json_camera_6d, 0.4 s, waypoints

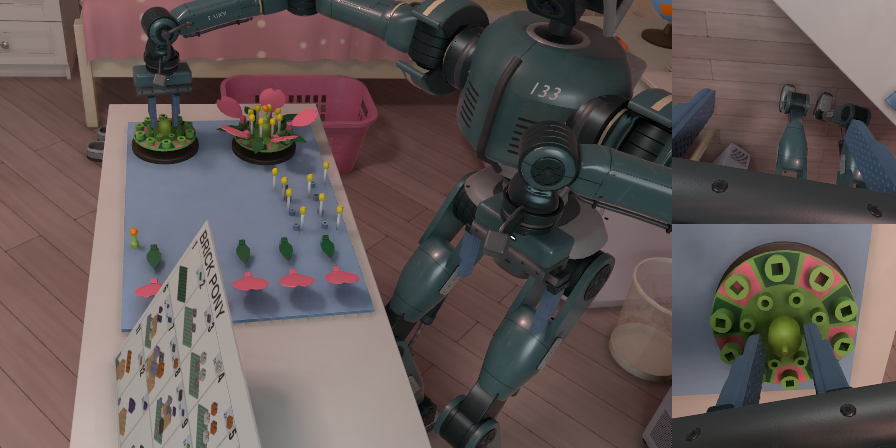R -363 -219 1506, -11 79 61, -92 15 -35, 34. L 210 89 901, -10 78 61, -63 -52 57, 110. Base. Camera 858, 10 -78 -61
{"right": {"position": [-0.363, -0.219, 1.506], "rotation": [0.367, 0.600, -0.711, -0.924, 0.148, -0.352], "gripper": 0.034}, "left": {"position": [0.210, 0.089, 0.901], "rotation": [-0.766, 0.332, -0.551, -0.635, -0.524, 0.568], "gripper": 0.110}, "base": [0.000, 0.000, 0.000]}

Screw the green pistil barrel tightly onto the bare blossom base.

{"right": {"position": [-0.364, -0.218, 1.507], "rotation": [0.952, 0.257, -0.164, -0.286, 0.565, -0.774], "gripper": 0.034}, "left": {"position": [0.210, 0.089, 0.901], "rotation": [-0.766, 0.332, -0.550, -0.635, -0.524, 0.568], "gripper": 0.110}, "base": [0.000, 0.000, 0.000]}
